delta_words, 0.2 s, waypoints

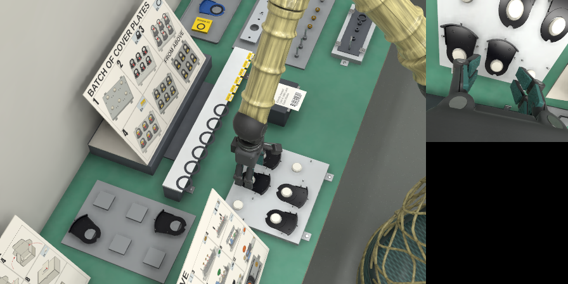R 37 1650 961, 0 100 -1, -39 -1 -92, 73. Base. Camera 1716, -3 84 54, 100 4 0

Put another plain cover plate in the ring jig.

R left 12 up 34 near 5 tipaway 0 B500500500
